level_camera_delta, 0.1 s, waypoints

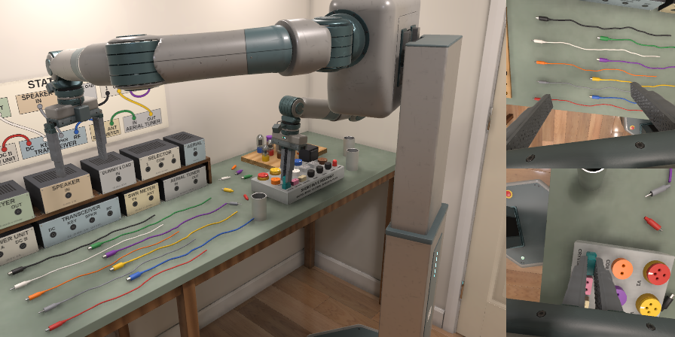R 97 664 1550, -9 99 -8, -69 0 72, 12. L -467 435 1156, 0 100 0, 51 0 86, 128. Base. Camera 1577, -1 37 93, 100 3 0

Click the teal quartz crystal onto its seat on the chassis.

R500500500500500500504 L500500500500500500500 B500500500
